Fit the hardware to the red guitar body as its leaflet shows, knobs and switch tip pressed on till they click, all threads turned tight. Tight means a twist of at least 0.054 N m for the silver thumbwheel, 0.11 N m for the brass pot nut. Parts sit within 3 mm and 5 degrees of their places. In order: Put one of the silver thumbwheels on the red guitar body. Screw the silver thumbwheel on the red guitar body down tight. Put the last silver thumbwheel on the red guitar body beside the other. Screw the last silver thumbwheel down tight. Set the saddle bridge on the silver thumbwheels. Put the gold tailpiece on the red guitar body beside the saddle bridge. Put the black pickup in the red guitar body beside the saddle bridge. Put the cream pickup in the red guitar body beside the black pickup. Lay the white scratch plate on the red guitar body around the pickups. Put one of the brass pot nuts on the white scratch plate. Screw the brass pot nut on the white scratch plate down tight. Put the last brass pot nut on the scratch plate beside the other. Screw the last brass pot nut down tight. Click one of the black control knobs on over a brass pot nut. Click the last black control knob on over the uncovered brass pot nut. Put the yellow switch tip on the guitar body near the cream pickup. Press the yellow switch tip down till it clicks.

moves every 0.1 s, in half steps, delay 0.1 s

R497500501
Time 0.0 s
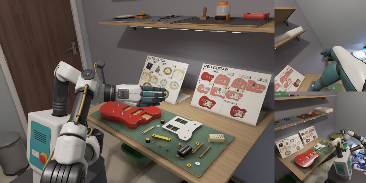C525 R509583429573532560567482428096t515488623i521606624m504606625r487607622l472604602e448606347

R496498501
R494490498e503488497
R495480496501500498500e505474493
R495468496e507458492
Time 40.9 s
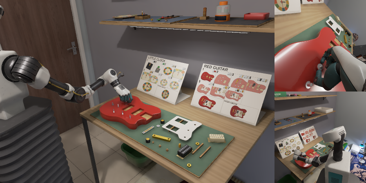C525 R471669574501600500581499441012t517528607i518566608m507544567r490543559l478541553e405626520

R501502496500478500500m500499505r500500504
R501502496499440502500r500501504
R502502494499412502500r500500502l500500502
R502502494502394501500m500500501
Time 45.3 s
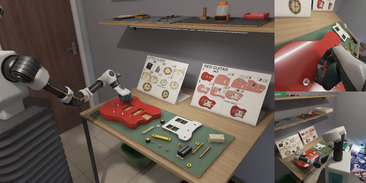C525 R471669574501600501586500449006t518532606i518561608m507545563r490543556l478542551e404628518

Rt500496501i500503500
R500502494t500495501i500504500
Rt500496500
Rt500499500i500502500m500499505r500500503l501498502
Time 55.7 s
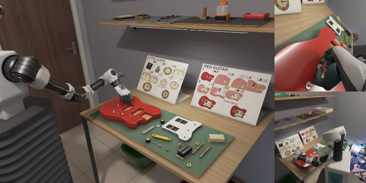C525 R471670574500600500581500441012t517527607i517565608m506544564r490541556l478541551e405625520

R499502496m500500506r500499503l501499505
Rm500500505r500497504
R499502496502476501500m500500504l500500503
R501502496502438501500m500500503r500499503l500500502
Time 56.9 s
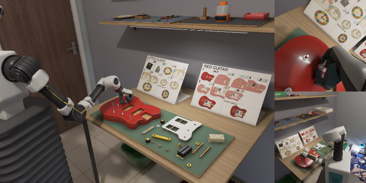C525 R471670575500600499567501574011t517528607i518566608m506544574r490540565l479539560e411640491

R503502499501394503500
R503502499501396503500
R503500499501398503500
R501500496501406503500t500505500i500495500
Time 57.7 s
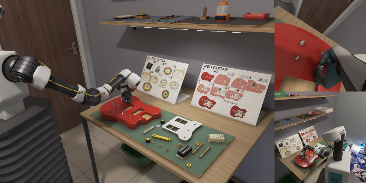C525 R471670575500600500441500581006t517531607i518562608m506544574r490540566l479539560e432621500

R498502495500462500500t500502498i501496497m500500498r500501498l500500498
R498500495500482500500t500506497i501494496m500500497r500500497
Rt500507497i501494497m500500497l501500497
Rt501508497i501492497m500500497r500500497
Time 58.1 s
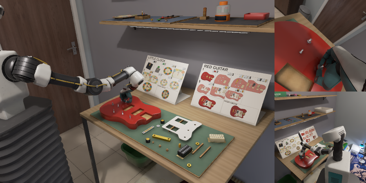C525 R471670575500600500422500562006t517531606i518560607m506544572r490540564l479539558e434611510

Rm500500497r500500497l501501497
Rt501508496m500500497r500500497
R500502494m500500497r500500497l500500498
R501504492m500500497r500500497l500500498
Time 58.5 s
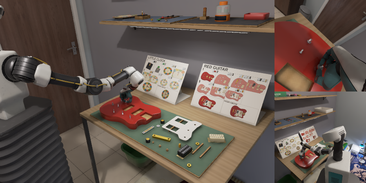C525 R471670575500600500422500562006t517531607i518560608m506544569r490540561l479540555e434611510

hold
Rm500500497r500501498l500501498
hold
hold
R500504494500520500500m500501498r499501499l500501499
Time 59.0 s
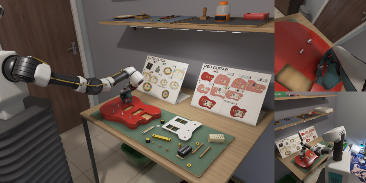C525 R471670575500600500422500562006t517532607i518561608m506544564r490541558l479540552e434611510

R500504494498542499500
R501504492500550500500
R501504492500550500500r500501499l500501499
R501504492500562500500
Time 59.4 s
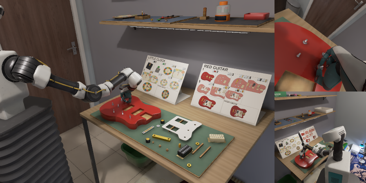C525 R471670575500600500438500579006t517532607i518561608m506545563r490541557l478541552e432620501

R503506492500582500500
R503506492500596500500
R501506492500604500500
R501506492500604500500
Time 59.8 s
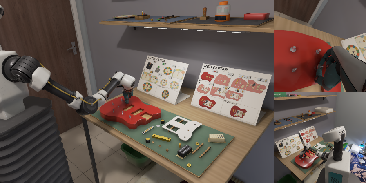C525 R471670575500600499489501599006t517532607i518561608m506545563r490542556l478542551e427631489

R500506494501608498500
R500506494501610498500
R500506494500614500500
R500506494500616500500
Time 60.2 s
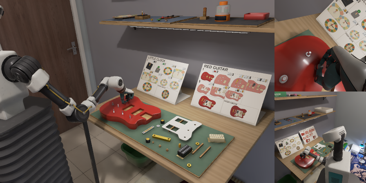C525 R471670575500600500562500579006t518532606i518561608m506545563r490542556l478542551e413640489

R500506494500616500500
R500506494498618499500
R500504494498616499500
R499504496499612497500
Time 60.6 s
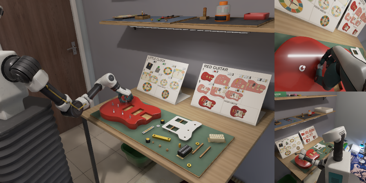C525 R471670574499600500600501506006t518532606i518561608m506545563r490542556l478542551e403638505

R500504494499600497500t500505498i501493497r500501500
R500504494498562499500t500502499i500498499
R500504494500524500500t501499500i500501500r500499500
Rt501496500i500503500r500499500
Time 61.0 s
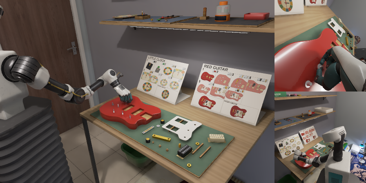C525 R471670574501600500582499443006t517532607i518561608m506545563r490543556l478542551e405626520

Rt501495501i500504500
Rt500496500
Rt500499500i499503500m500500501
Rm500499505r500498503l500499501
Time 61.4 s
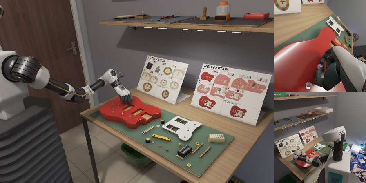C525 R471670574501600500581499441013t518527607i518564608m506545563r490542556l478542551e405626520

Rm500498507r500499506l501498505
Rt499501500m500498508l500498504
R502500494499494502500m500500506r500500504l501498506
R501502496499462502500m500501504
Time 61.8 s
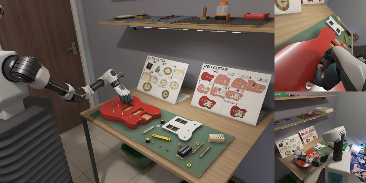C525 R471670574501600500581499441012t518527607i517566608m506543569r490540561l478540555e405626520

R501504496500426500500m500501503r500500502l501499504
R500504494502400501500r500500502
R502502494502388501500r500500502
R504502495500384500500r500500502
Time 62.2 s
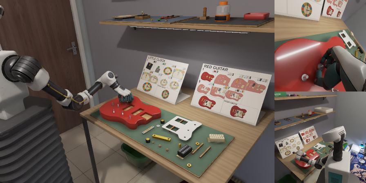C525 R471670574500600500599500485012t517528607i517566608m506543574r490540564l479539559e402635509

R506502496500384500500
R505502498502384501500
R503502497502388501500
R503502497502390501500
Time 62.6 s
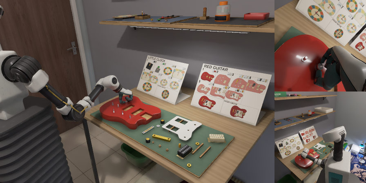C525 R471670574500600499576500565012t517528607i517566608m506543574r490540566l479539560e409641492

R503502499501394503500
R503502499501396503500
R501502498501398503500
R501500496501396503500t500501500i500498500
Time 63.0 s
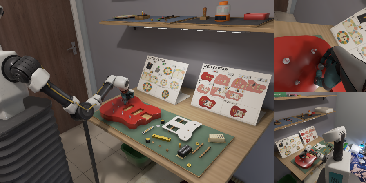C525 R471670575501600499509501600012t517528607i517566608m506543574r490540566l479539560e423635487

R499500497501410503500t500505500i501494500
R501498498501430503500
R499500496499446502500i501494500
R499500496500448500500t500499499i500498498
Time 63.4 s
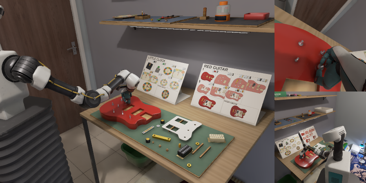C525 R471670575500600500447500585007t517531607i518563609m506543574r490540566l479539560e431623498

R499502496500450500500t500501498i500496497m500500499r500500499l500501499
R499502496500468500500t500504497i501494496m500500497r500500497l500500497
R498500495500488500500t500503499i501496498l501500497
R498500493500498500500i501496499m500500497r500500497l501500497
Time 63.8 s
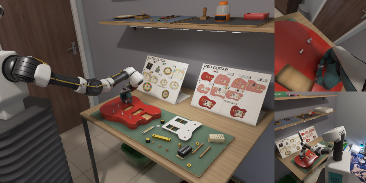C525 R471670575500600500422500563006t517532606i518561608m506543573r490540565l479539559e434611510

Rm500500497r500500497l501501497
Ri501495498m500500497
R499502496500502500500t501503499i501494497m500500497r500500497l500500498
R499502496500520500500t501504498i501493496m500500497r500500497l500500498
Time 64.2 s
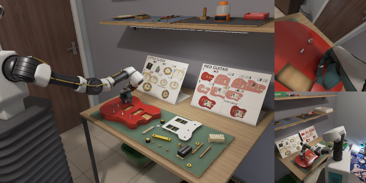C525 R471670575500600500422501562005t517532606i518561608m506544569r490540561l479540555e434611510

R499500496502538501500t501503499i501494497m500500497
R500500494502548501500t500502499i500495498m500500497r500501498l500501498
R499498496502552501500t501503499i501494497
R499498496502560501500t500504498i501493496m500501498
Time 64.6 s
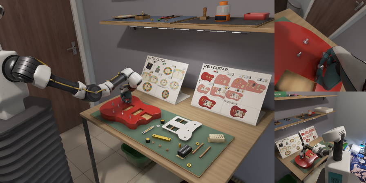C525 R471670575500600499437501578005t518532606i518561608m506544565r491540558l479540553e432620502

R501500496502578501500t501505497i502492495r499501499l500501499
R501500496502594501500t501506497i502491495m500501498
R501500496502602501500r499501499
R501500496502606501500t501507497i501490495r500501499
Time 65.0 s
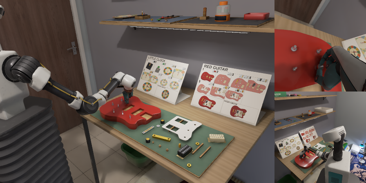C525 R471670575500600499487501599005t517532606i518561609m506545563r490542557l478541551e427631489

R501500496501610498500
R501500496501612498500
R502500494501614498500
R500500494501618498500
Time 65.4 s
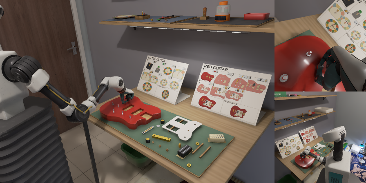C525 R471670575499600500560501580005t517533606i518561609m507545562r490542556l478541551e413640489

R499500496498620499500
R499500496498620499500
R499500496499620497500
R499500496499612497500
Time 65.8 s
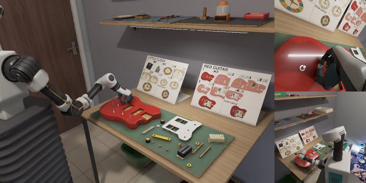C525 R471670574499600500600501505005t518533606i518561609m507545562r490542556l478541551e403638505

R499500496498598499500t500505498i501493496
R500498494498560499500t500502500i500497499
Rt500499500i500501500
R500498494500504500500t500497500i499503500
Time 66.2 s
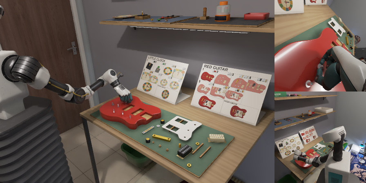C525 R471670574500600500582500442006t517532606i518561609m506545562r490542556l478541551e405626520

R500500494t500495501i499505499
Rt500496500
Rt500499500i500503499m500499505r500500503l500500503
Rm500499506r500499504l500499503
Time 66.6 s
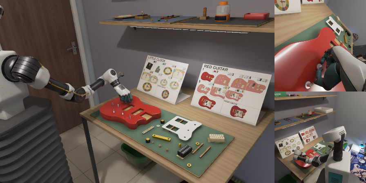C525 R471669574500600500581500441012t517528607i517565609m507545562r490542556l478541551e405626520

Rm500501507r500498507l501498506
Rm500500506
R499502496502494501500i500499500m500500505r500500504l500500503
R501502496502462501500m500499504r500500502l500500502
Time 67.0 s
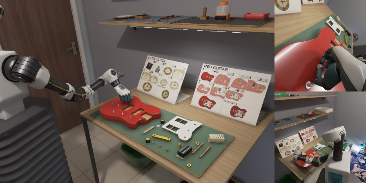C525 R471670574500600500581500441012t518528606i517566608m507545570r490540563l479539557e405626520

R501502496500426500500r500500502l500500502
R502504494500400500500
R504502495502388501500
R504502495502380501500r500500501
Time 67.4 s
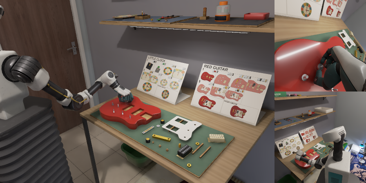C525 R471670575500600500599500484011t518529606i517566608m507544574r490540565l479539559e402635510

R504502495502378501500
R503502497502382501500t500499500
R503502497502388501500
R503502497502390501500
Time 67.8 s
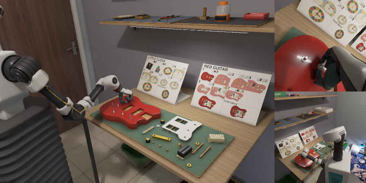C525 R471670574500600499575501566011t518529606i517566608m507544574r490540566l479539559e409641492

R503502499502392501500
R503502499502394501500
R501502496501396503500
R501500496501398503500t500502500i500497500
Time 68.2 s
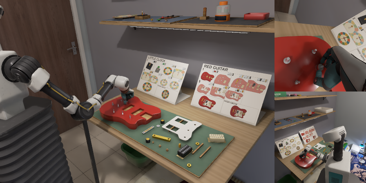C525 R471670575501600499506501600012t517528606i517566608m507544574r490540566l479539559e424634487

R501498498501412503500t500505500i501495500
R501500498501432503500i501495500
R499502497501444503500i501495500
R499500496500448500500t500498499i500499499
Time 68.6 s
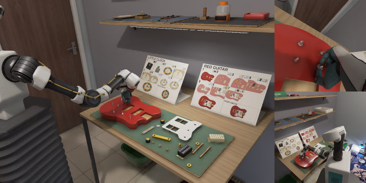C525 R471670575500600500446500584007t518531607i518562608m507544574r490540566l479539559e432622499

R498502495500452500500t500501498i500496497m500500499r500500499l500500499
R498502495500472500500t500505497i501494496m500500497r500500497l500500497
R500500494500490500500t500504499i501495498l501500497
Rt500506498i501494498m500500497r500500497
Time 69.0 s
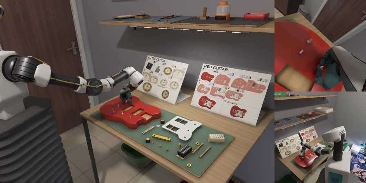C525 R471670575500600500422500563007t518530606i518561607m507544573r490540565l478539558e434611510

Ri501493497m500500497r500500497l501501498
R499502496500506500500t500507497i501491496m500500497l500500498
R501504496500524500500i502490496m500500497r500500497l500500498
R501504496500544500500t501508496i502490495m500500497r500500497l500500498
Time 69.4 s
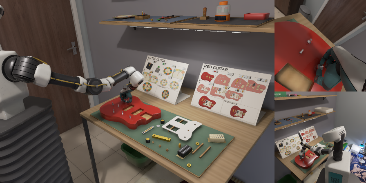C525 R471669575500600500423500563006t518531606i518561608m507544569r490540561l479540555e434612510

R501504496500558500500t500509496i502489495m500500497l500501498
R502504494502566501500r500501498
R502504494502570501500t500510495i502488494m500501498l500501499
R502504494502574501500
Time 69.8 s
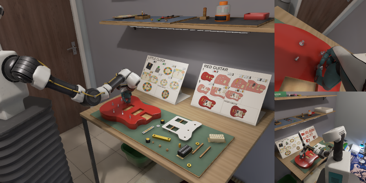C525 R471669575500600500452501588006t518531607i518561608m507544565r490540558l479540553e431624497

R502504494500576500500t501511495m500501498r499501498l500501499
R501504496500574500500
R502504494500574500500
R502504494503574499500
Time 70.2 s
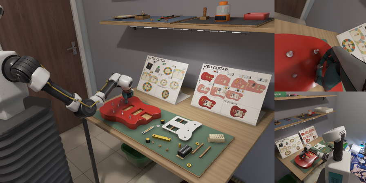C525 R471669575500600499503501600007t517531607i518561608m507545563r490542557l478542552e425633487

R502504494503572499500t501511494r500501499l500500499
R502504494500572500500
R502504494500574500500
R502504494500572500500
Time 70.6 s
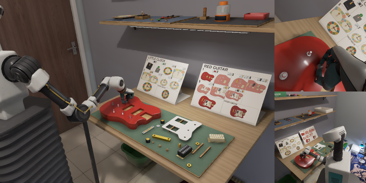C525 R471669575500600500553500585007t517531607i518561608m507545563r490542556l478542551e415639488

R502504494500572500500
R502504494500572500500
R502504494500572500500
R500504494500574500500
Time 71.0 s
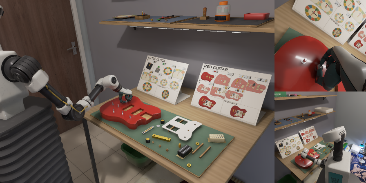C525 R471669575500600500589500546007t515531607i518561608m507545563r490543556l478542551e406641496

R499504496500572500500
R499504496500572500500
R499504496500562500500
R499500496500490500500t507511494r500501500
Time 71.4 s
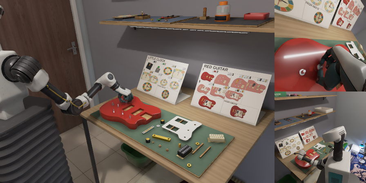C525 R471669575501600501600499495006t513532607i518561608m507545563r490543556l478542551e402637507

hold
hold
hold
hold
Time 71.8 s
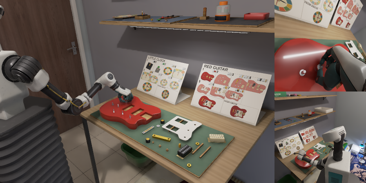C525 R471669575501600501600499499006t515532607i518561608m507545563r490543556l478542551e402637506

Rt505509495i502491495
Rt502503498i501496498
Rt500499500i500501500
Rt499497500i499503500
Rt499494501i499505500
Rt501494500i499507499m500499505r500500503l500499501
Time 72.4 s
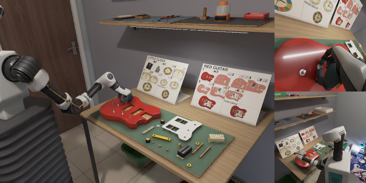C525 R471669575501600500600499499007t515531607i518562608m507545563r490543556l478542551e402637506

Rm500500506r500498506l501498505
Rt502499499i500502499m500500506r500498504l501498504
R503500497t501496500i499504500m500500506r500498506l501498504
R501480496t500492500i499508500m500499505l500499504
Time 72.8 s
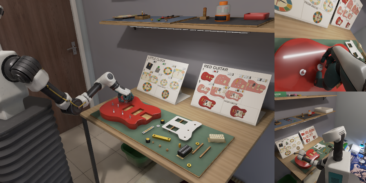C525 R471669575501600500600499499016t516525607i517568607m507544568r490542561l478540554e402637506

R503456492t499492500r500499505
R517434483500490500500t500495500m500500502r500500502l500501503
R532424469500480500500r500500502l501500502
R556428446500464500500l501500501
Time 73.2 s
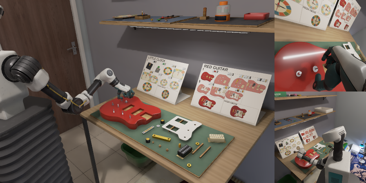C525 R472660574501600500600499502027t516518607i516576607m507544573r490540565l478539558e404636506

R574442425499450502500
R583468411499442502500
R582490408502442501500
R576500408502442501500
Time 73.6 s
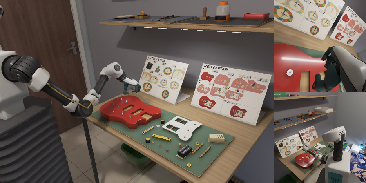C525 R486648560501600500594500535028t516517607i516576607m507544574r490541566l479539559e422635488

R572502407500442500500
R569506404500442500500
R563510402502444501500
R557514401501446503500
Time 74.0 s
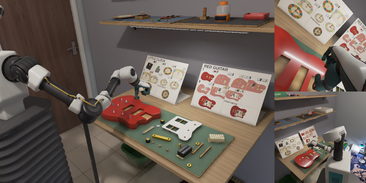C525 R501647542501600499570500571028t516517607i516576607m507544574r490541566l479539559e442618455

R553524406501450503500
R548536413503454503500
R544550418502456501500
R541564421502456501500
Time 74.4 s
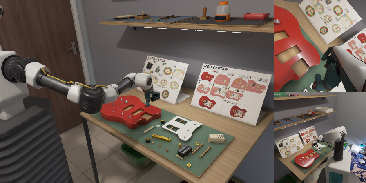C525 R513651523500600499540501592028t516517607i516576607m507544574r490541566l479539559e451596440

R533576433502462501500
R520578456500474500500
R511572474498486499500
R507560488
